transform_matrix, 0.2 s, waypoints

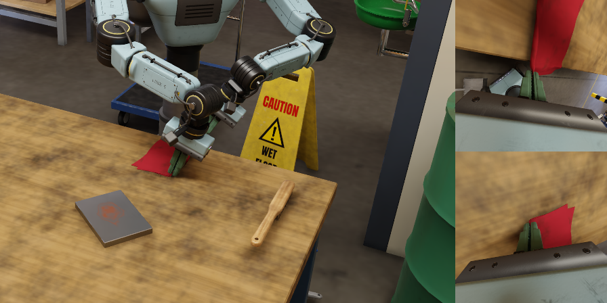R 557 -234 18, -20 -22 -95, -67 -68 30, 2. L 420 -107 20, -15 -49 -86, -62 -63 47, 3. Camera 1809 -738 885, -76 39 -51, 41 91 8
right matrix: 0.714 -0.670 -0.205 0.557 -0.701 -0.680 -0.217 -0.234 0.007 0.299 -0.954 0.018; gripper: 0.002
left matrix: 0.770 -0.619 -0.154 0.420 -0.603 -0.629 -0.490 -0.107 0.207 0.470 -0.858 0.020; gripper: 0.003

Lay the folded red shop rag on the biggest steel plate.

right matrix: 0.713 -0.671 -0.205 0.557 -0.701 -0.679 -0.217 -0.234 0.007 0.299 -0.954 0.020; gripper: 0.013
left matrix: 0.770 -0.619 -0.154 0.420 -0.603 -0.629 -0.490 -0.107 0.207 0.471 -0.858 0.020; gripper: 0.002
